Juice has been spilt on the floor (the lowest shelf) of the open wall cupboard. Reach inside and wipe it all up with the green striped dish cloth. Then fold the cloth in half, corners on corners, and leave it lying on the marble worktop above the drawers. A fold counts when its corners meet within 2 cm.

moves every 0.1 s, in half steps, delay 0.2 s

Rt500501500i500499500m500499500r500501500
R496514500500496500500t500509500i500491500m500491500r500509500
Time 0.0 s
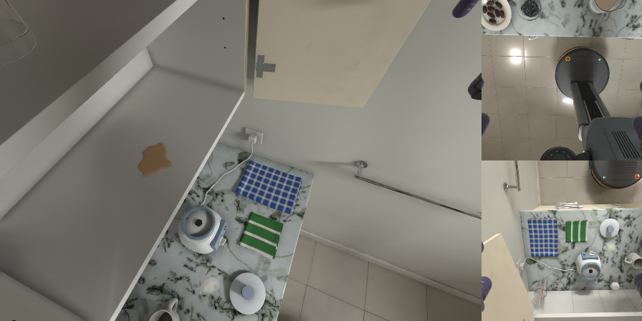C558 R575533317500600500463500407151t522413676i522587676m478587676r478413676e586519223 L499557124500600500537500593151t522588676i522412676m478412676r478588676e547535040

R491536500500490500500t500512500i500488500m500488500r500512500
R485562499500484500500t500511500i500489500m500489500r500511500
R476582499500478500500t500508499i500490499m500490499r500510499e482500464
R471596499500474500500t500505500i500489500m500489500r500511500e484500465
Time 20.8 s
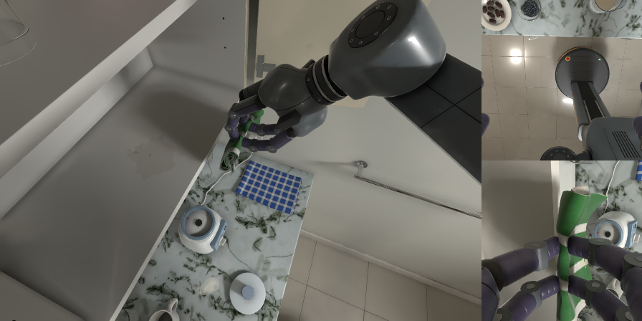C558 R502584326443579523573562470001t522493676i522513675m478511674r478491675e568526206 L499556124500600500537500593151t522588676i522412676m478412676r478588676e547535040

Re510494503
Re523486507
Re530482511
Re530484511
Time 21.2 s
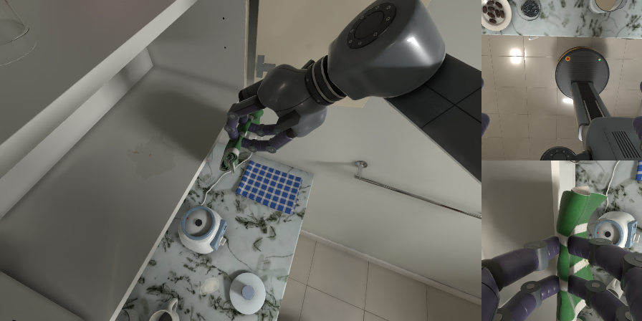C558 R502584326443579523573562470001t522493676i522513675m478511674r478491675e568525206 L499557124500600500537500593151t522588676i522412676m478412676r478588676e547535040

R492498485
R478498464501500503500e494502468
R459498439503500504500e491504446
R448498422504500506500e517492444
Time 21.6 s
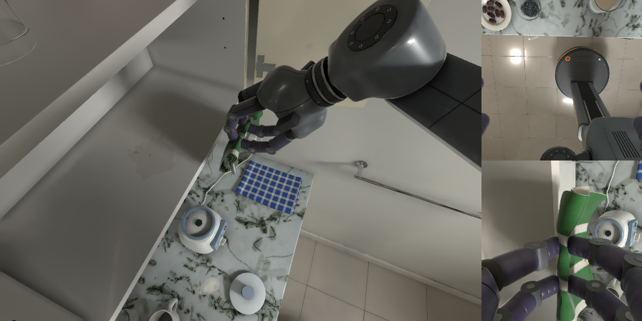C558 R501584324443578523573562470001t522493676i522513675m478511674r478491675e574522207 L499556124500600500537500593151t522588676i522412676m478412676r478588676e547535040

R439502422504500509500e537484458
R433506433504500511500e536484473
R429514462504500513500e516494495
R424522495507498517500
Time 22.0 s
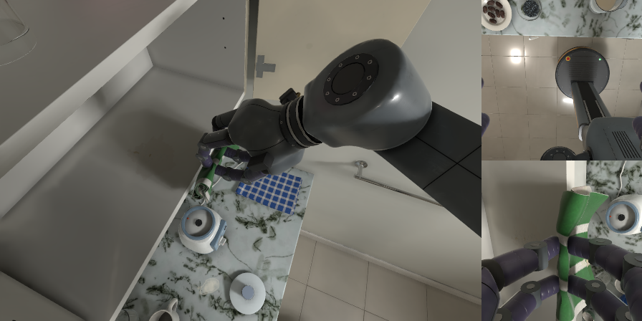C558 R489584308438575526569567472001t522493676i522513675m478511674r478491675e577521196 L499557123500600500537500593151t522588676i522412676m478412676r478588676e547535040

R424528513505498516500
R431526517504500513500
R442522518
R452518516
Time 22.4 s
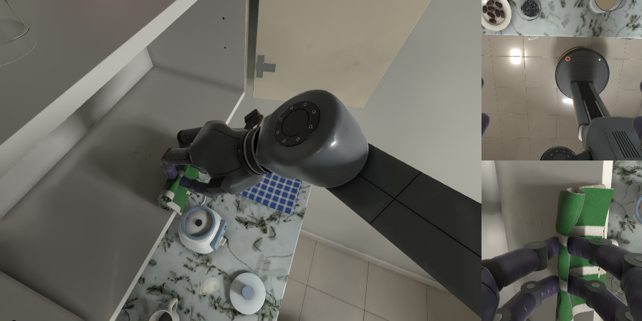C558 R472588307431567528562575475001t522493676i522513675m478511674r478491675e577521199 L499556124500600500537500593151t522588676i522412676m478412676r478588676e547535040

R458516517501500503500
R457518519
R455518513e467520517
R453514503e467520503
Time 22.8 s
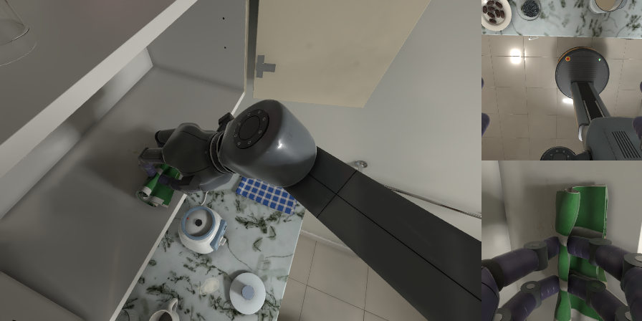C558 R461592310429565528560576476001t522493676i522513675m478511674r478491675e571524206 L499556124500600500537500593151t522588676i522412676m478412676r478588676e547535040

R454512490e472518497
R454512484e476516495
R468512502e481514506
R484512528e489512526
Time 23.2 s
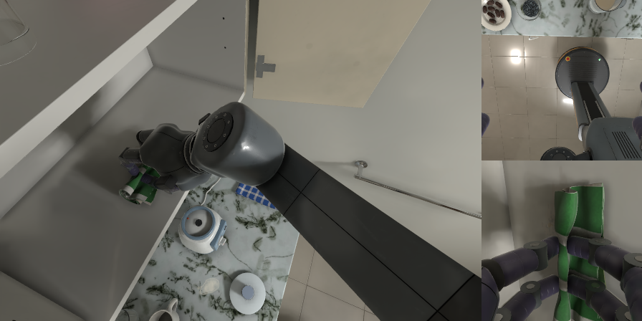C558 R453593311429565529560576476001t522492676i522513675m478511674r478491675e564528208 L500556124500600500537500593151t522588676i522412676m478412676r478588676e547535040

R496512547
R501512556e486514533
R498512548e480518521
R489512530e478520512
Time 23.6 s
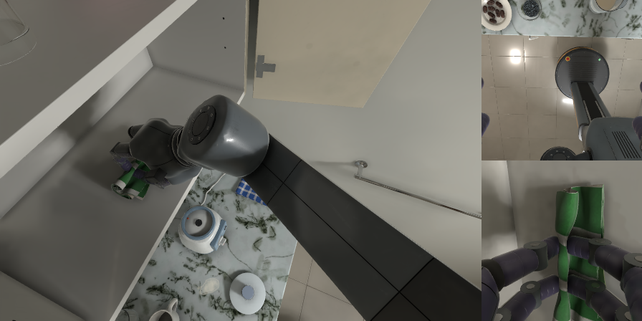C558 R449593315429565529560576476001t522492676i522513675m478511674r478491675e561531211 L499557123500600500537500593151t522588676i522412676m478412676r478588676e547535040

R479512503e483516498
R470512480
R463512466
R464512464
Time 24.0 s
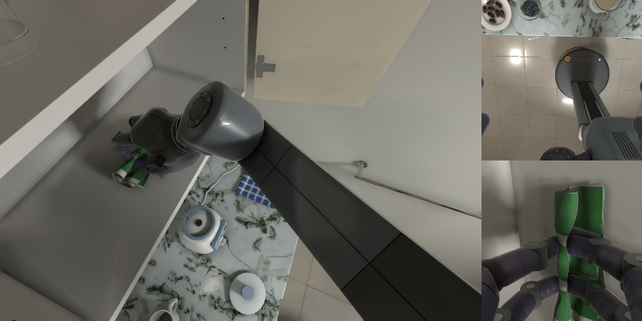C558 R447593319429565529560576476001t522492676i522513675m478511674r478491675e556534213 L500556124500600500537500593151t522588676i522412676m478412676r478588676e547535040

R471512486
R482512513
R493512537
R497512550
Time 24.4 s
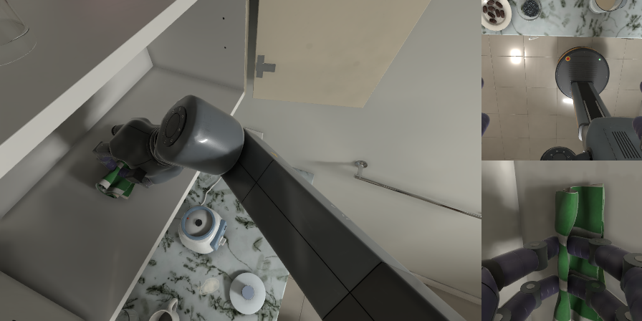C558 R441593314429565529560576476001t522492676i522513675m478511674r478491675e554536211 L499556123500600500537500593151t522588676i522412676m478412676r478588676e547535040

R496512552e488518532
R494512544e480526521
R484512514e480522503
R474512485
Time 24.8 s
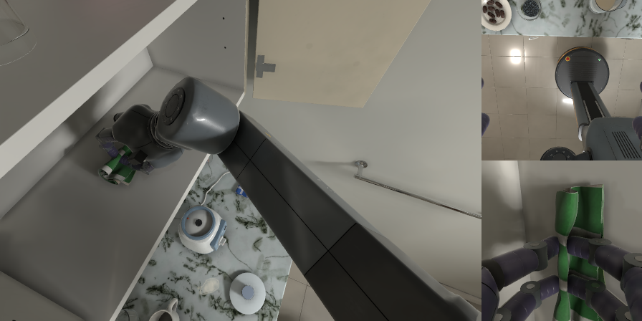C558 R440593323429565528560576476001t522492676i522513675m478511674r478491675e552539217 L499556124500600500537500593151t522588676i522412676m478412676r478588676e547535040

R465512467
R463512463
R470512480
R477512502
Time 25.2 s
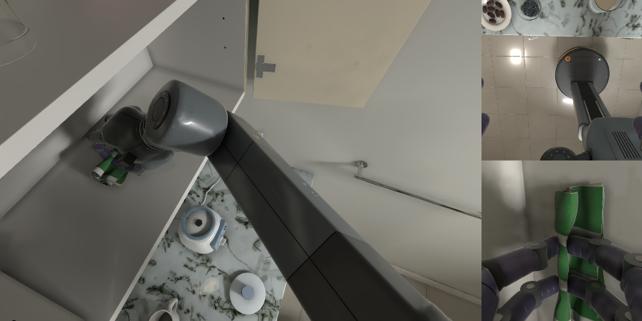C558 R436593320429565529560576476001t522492676i522513675m478511674r478491675e549543216 L499556124500600500537500593151t522588676i522412676m478412676r478588676e547535040

R486512527
R493512546
R501506547500500504500e496514530
R509496540503500508500e495510509
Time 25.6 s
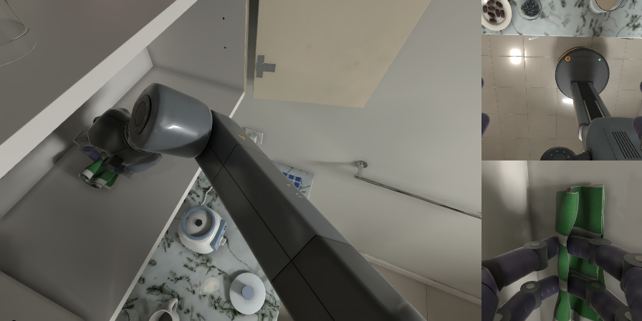C558 R432593320429565529560576476001t522492676i522513675m478511674r478491675e547545217 L499556123500600500537500593151t522588676i522412676m478412676r478588676e547535040

R520480519504500509500e505492487
R528464494505500512500
R547454479
R565454473
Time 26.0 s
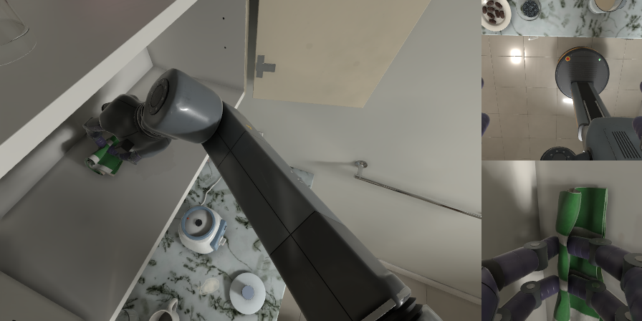C558 R434591327426561529556579477001t522492676i522513675m478511674r478491675e546547220 L499557125500600500537500593151t522588676i522412676m478412676r478588676e547535040

R575456475499500497500
R579464482498500495500
R586476490497500492500e544458471
R597488495496500489500e548460480
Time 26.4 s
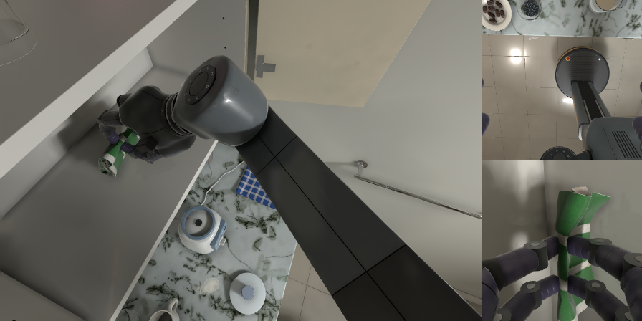C558 R448581321425559530555581478001t522492676i522513675m478511674r478491675e553538210 L499556123500600500537500593151t522588676i522412676m478412676r478588676e547535040

R606494500495500488500e539468480
R607498500493500487500e531476482
R607502505494500486500
R606508511493498483500
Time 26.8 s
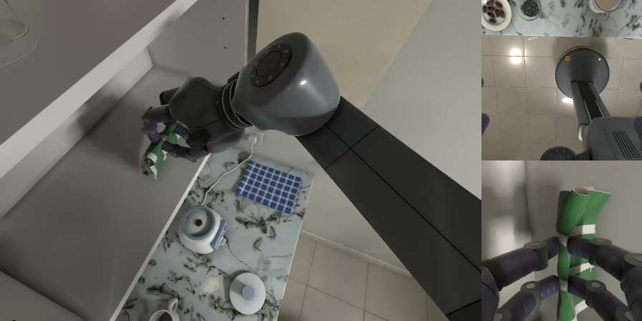C558 R469579320429565529560576476001t522492676i522513675m478511674r478491675e562530204 L499556124500600500537500593151t522588676i522412676m478412676r478588676e547535040

R600514519491498482500e507496508
R596520528491500482500
R576520527493500483500
R556514522496500487500
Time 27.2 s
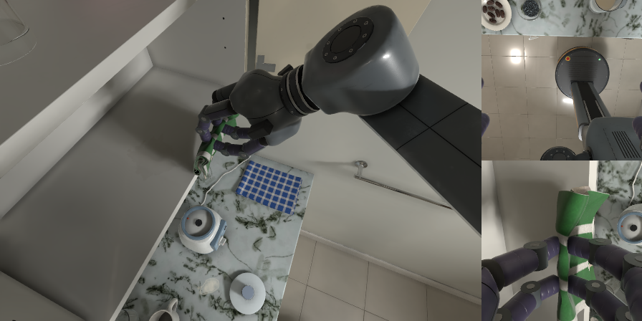C558 R492581323437573525568568473001t522493676i522513675m478511674r478491675e566526202 L499556124500600500537500593151t522588676i522412676m478412676r478588676e547535040

R532508512497500492500
hold
hold
hold
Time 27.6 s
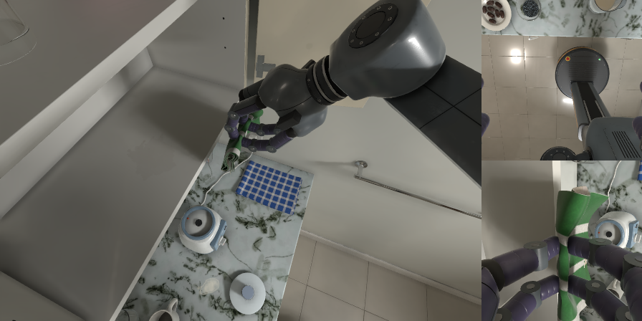C558 R502584326442578523573562471001t522493676i522513675m478511674r478491675e567526206 L499556124500600500537500593151t522588676i522412676m478412676r478588676e547535040

R500500500
hold
hold
hold
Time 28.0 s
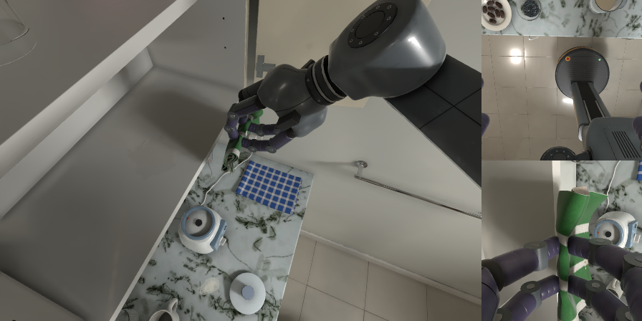C558 R502584326443579523573562471001t522493676i522513675m478511674r478491675e567526206 L499557124500600500537500593151t522588676i522412676m478412676r478588676e547535040

R504520493
R507544486500498500500
R512568477502496501500
R514586471501496503500
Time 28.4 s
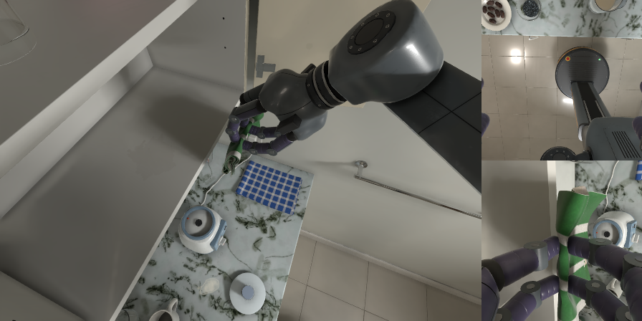C558 R503587325443579523573562471001t522493676i522513675m478511674r478491675e567526205 L499556124500600500537500593151t522588676i522412676m478412676r478588676e547535040

R517596471501496503500
R516598472501496503500e506496501
R514600476501496503500
R513602479500496504500
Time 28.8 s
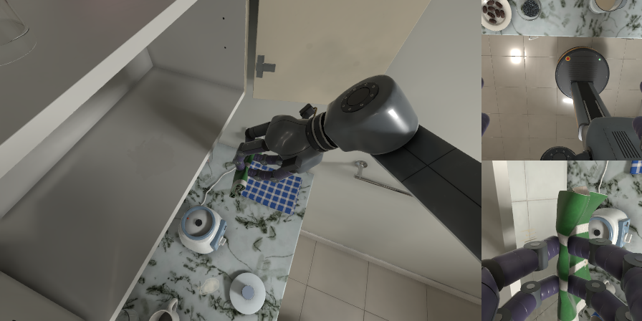C558 R506606319440577522573563474001t522493676i522513675m478511674r478491675e567526203 L499556124500600500537500593151t522588676i522412676m478412676r478588676e547535040

R510604485502496505500
R508604488502496505500
R509604491502496505500
R508606493503496504500e482520554
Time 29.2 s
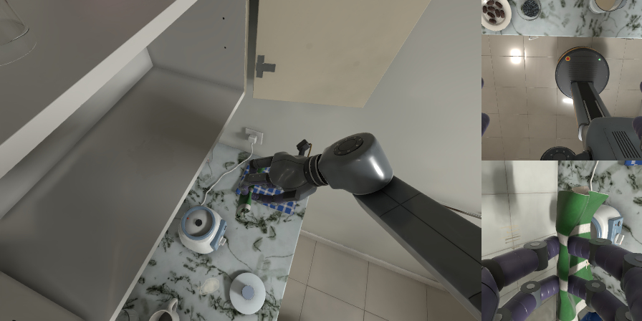C558 R508628315437575520571566477001t522493676i522513675m478511674r478491675e567526207 L499556124500600500537500593151t522588676i522412676m478412676r478588676e547535040

R508604493503496504500
R508604493502496505500
R508604493502498505500e448554545
R508604493502498505500e436570537
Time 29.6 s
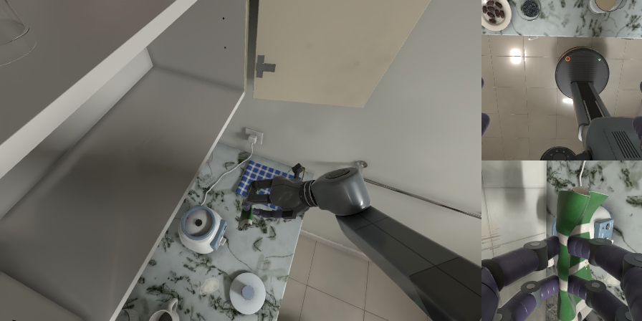C558 R510651314434572519570569480001t522493676i522513675m478511674r478491675e563530219 L499556124500600500537500593151t522588676i522412676m478412676r478588676e547535040

R506604492502496505500
R506604492502496505500
R507602495504496506500
R510602494504496506500e449598530
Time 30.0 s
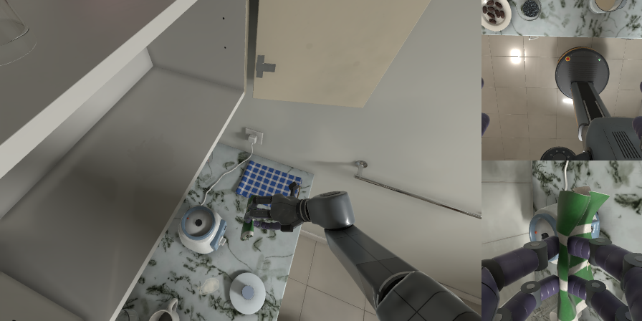C558 R511675312430569517567572482001t522493676i522513675m478511674r478491675e551544229 L499557124500600500537500593151t522588676i522412676m478412676r478588676e547535040

R510604494502498505500e437620509
R506602492502498505500e442628500
R506588492502498505500e458612499
R511572492e474590498
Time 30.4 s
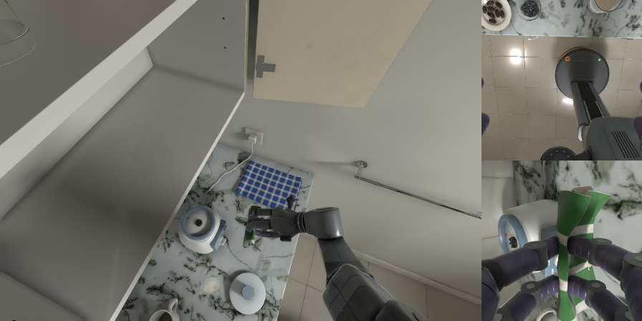C558 R513698311427566516565575485001t522492676i522513675m478511674r478491675e540566236 L499556124500600500537500593151t522588676i522412676m478412676r478588676e547535040

R516558495e485572499
R521550495502500501500e489562499
R522546496e492556498
R523544494e496552500
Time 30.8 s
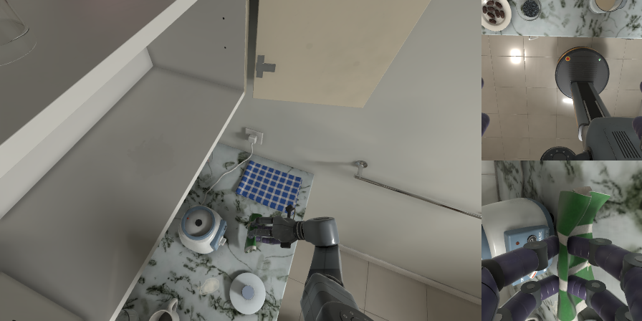C558 R515713310425565516563576486001t522492676i522513675m478511674r478491675e534586236 L499557124500600500537500593151t522588676i522412676m478412676r478588676e547535040

R523536494e494554490
R525526495e492556485
R528520494e493554479
R530514495e496546482
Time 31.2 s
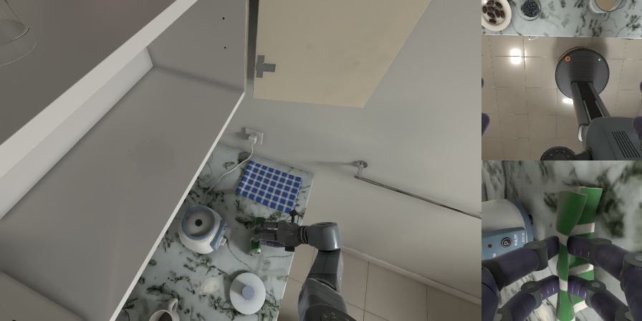C558 R521722309425565516563576486001t522492676i522513675m478511674r478491675e532598235 L499557124500600500537500593151t522588676i522412676m478412676r478588676e547535040

R531516491e501538494
R530514493
R530512495
R528514494
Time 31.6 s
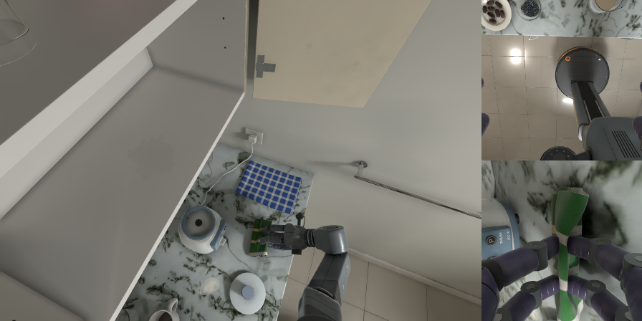C558 R527725307425565516563576487001t522492676i522513675m478511674r478491675e531608232 L499556124500600500537500593151t522588676i522412676m478412676r478588676e547535040

R518508496
hold
hold
R500500500
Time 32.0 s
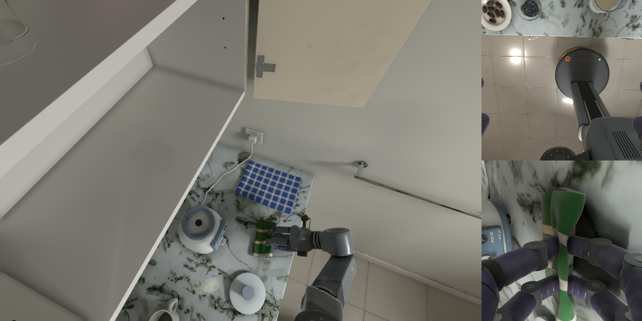C558 R532727306425564516563576487001t522492676i522513675m478511674r478491675e532611233 L499556124500600500537500593151t522588676i522412676m478412676r478588676e547535040

hold
hold
hold
hold
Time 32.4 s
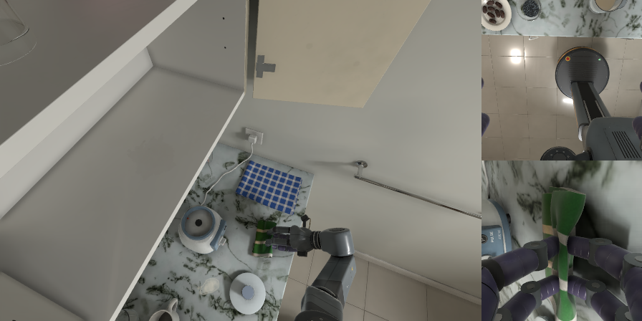C558 R532727306425565516563576487001t522492676i522513675m478511674r478491675e532611233 L499557124500600500537500593151t522588676i522412676m478412676r478588676e547535040

hold
hold
hold
hold
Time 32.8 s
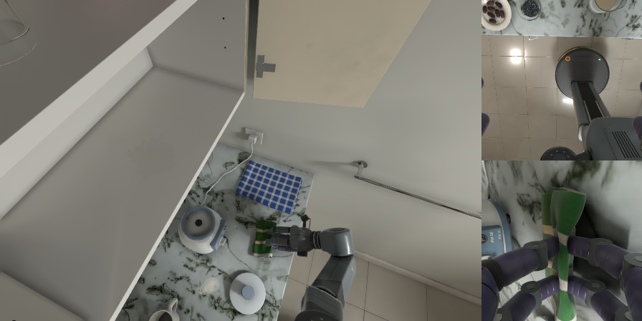C558 R532727306425565516563576487001t522492676i522513675m478511674r478491675e532611233 L499556124500600500537500593151t522588676i522412676m478412676r478588676e547535040

hold
hold
hold
hold
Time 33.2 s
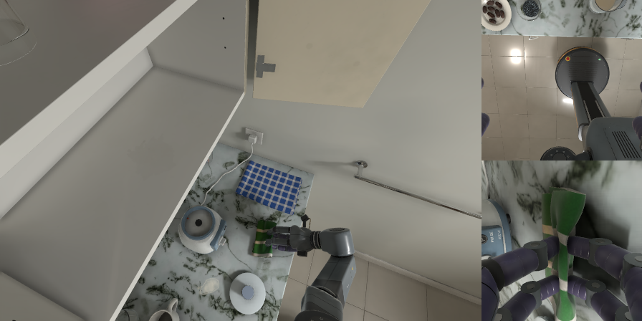C558 R532727306425565516563576487001t522492676i522513675m478511674r478491675e532611233 L499557124500600500537500593151t522588676i522412676m478412676r478588676e547535040

hold
hold
hold
hold
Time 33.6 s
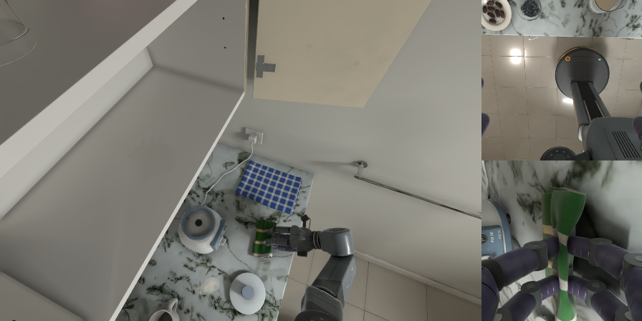C558 R532727306425565516563576487001t522492676i522513675m478511674r478491675e532611233 L499557124500600500537500593151t522588676i522412676m478412676r478588676e547535040

Rt500522486i500467482m500470483r500531481
Rt500503495i500489494m500492495r500508494
Rt500487499i500508500m500510501r500489500
Rt500485500i500512501m500513502r500486501
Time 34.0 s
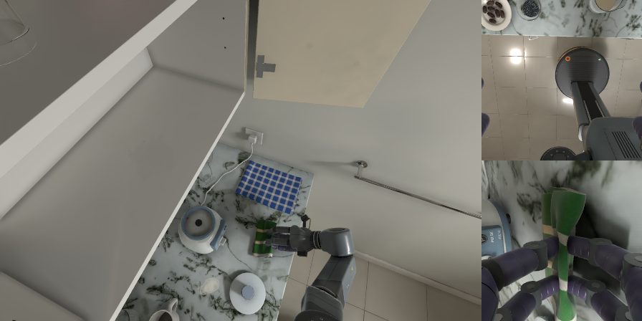C558 R532727306425565516563576487002t523492676i522513675m478511674r478490675e532611233 L499557124500600500537500593151t522588676i522412676m478412676r478588676e547535040

Rt499485501i500515502m500515502r500484502
Rt500493501i500508501m500508501r500491501
Rt500499500i500506501m500506501r500497500
R504504500m500505501r500501500
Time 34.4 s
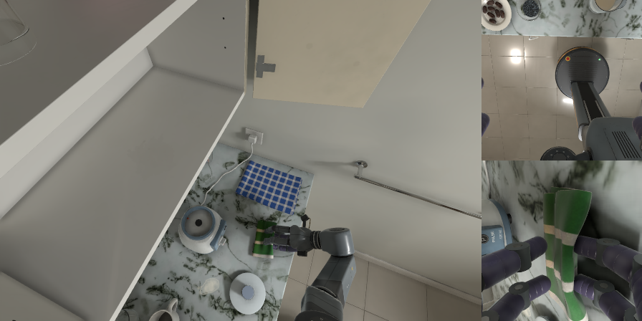C558 R532727306425564517563577487026t522476676i522521675m478521675r478477676e532611233 L499556124500600500537500593151t522588676i522412676m478412676r478588676e547535040

R517502497i500505501m500506501
R532500494m500506501
R540492491i500505501m500505501
R540482491i500504501m500505501
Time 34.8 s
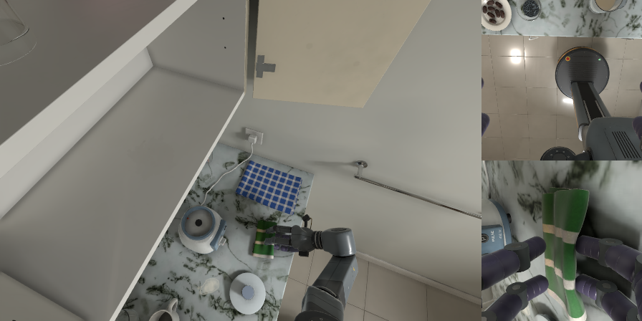C558 R534727306426565516563576487028t522476676i522523675m478523675r478476676e532611233 L499557124500600500537500593151t522588676i522412676m478412676r478588676e547535040

R535458493i500500501m500500501
R526432493499498502500i500497500m500497500e495464497
R521414493e493454492
R521408495e492454485
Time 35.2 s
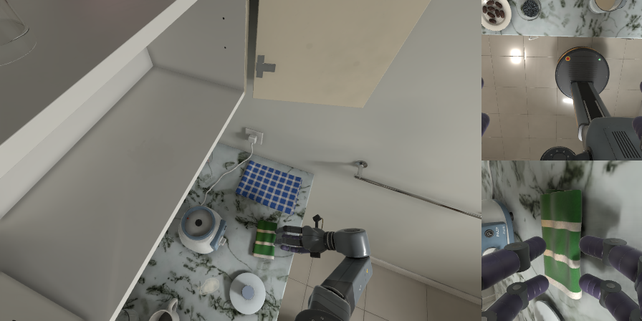C558 R542720304426565517563576487032t522476676i522527677m478527676r478476676e532611233 L499556124500600500537500593151t522588676i522412676m478412676r478588676e547535040

R517422497e494460486
R513446497e496472491
R507472499
hold
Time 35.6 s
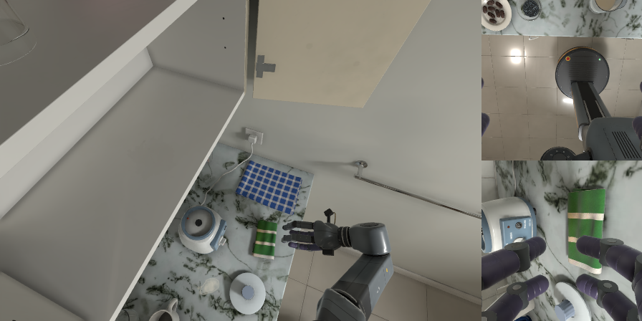C558 R546702303425565516563576487029t522476676i522524676m478524676r478476676e530601230 L499557124500600500537500593151t522588676i522412676m478412676r478588676e547535040

hold
hold
hold
Re505476516
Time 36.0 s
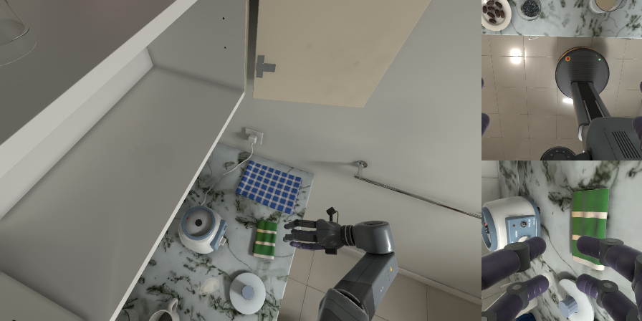C558 R547700303425564516563577487029t522476676i522524676m478524676r478476676e530599230 L499556124500600500537500593151t522588676i522412676m478412676r478588676e547535040

Re514450534
Re521442542
Re524442541
Re527440540
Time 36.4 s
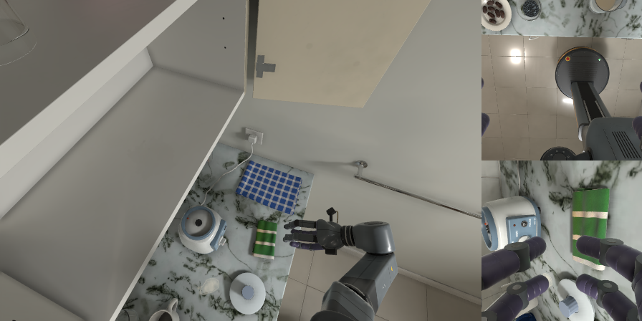C558 R546700303425564516563577487029t522476676i522524676m478524676r478476676e532594234 L499557124500600500537500593151t522588676i522412676m478412676r478588676e547535040

Re531442540
Re536444540
Re538446540
Re537454534
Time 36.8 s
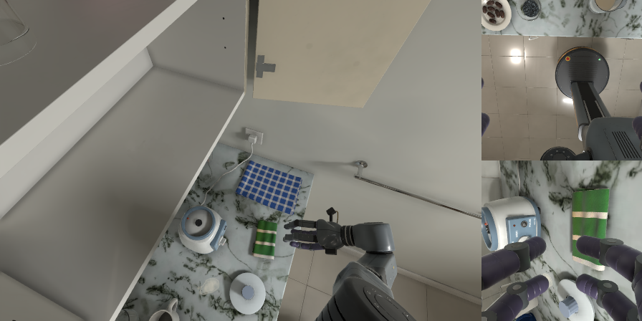C558 R547700303425564516563577487029t522476676i522524676m478524676r478476676e538581243 L499557124500600500537500593151t522588676i522412676m478412676r478588676e547535040

hold
hold
hold
hold
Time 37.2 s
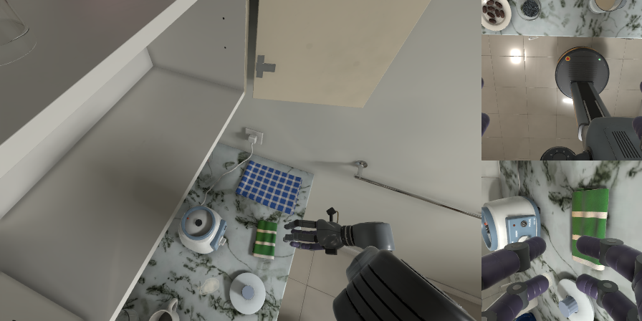C558 R547700303425564516563577487029t522476676i522524676m478524676r478476676e545573250 L499556124500600500537500593151t522588676i522412676m478412676r478588676e547535040

R487508498497500487500t500492500i500508500m500508500r500492500e479502467
R478520495495500475500t500484500i500516500m500516500r500483500e464498439
R472524493494500468500t500477500i500524500m500524500r500476500e468494435
R471526492495500466500t500474500i500527500m500527500r500473500
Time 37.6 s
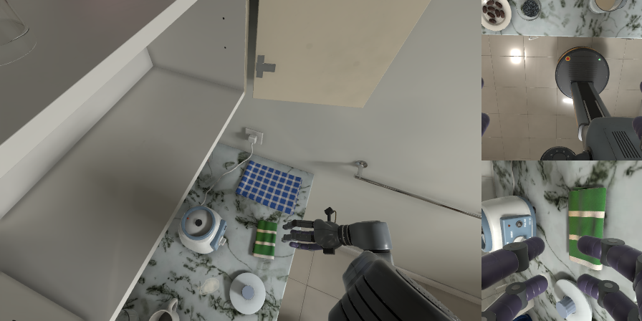C558 R545702303429569515568572486036t522472676i522527676m478527676r478473676e543573247 L499556124500600500537500593151t522588676i522412676m478412676r478588676e547535040

R468526493495500466500t500477500i500524500m500524500r500476500
R470526494493500465500
R470526494492500467500i500508499
R471526492492500467500
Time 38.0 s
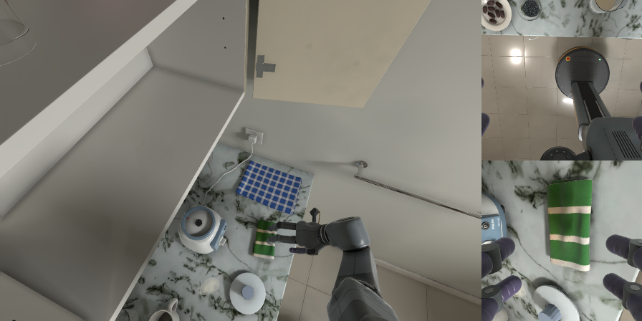C558 R539708301448585511583553483096t522442676i522557677m478557677r478443676e536572233 L499557124500600500537500593151t522588676i522412676m478412676r478588676e547535040

R471528492493498465500e491502469
R468528493495498466500e492504476
R467526495495500466500
R470526494494500468500
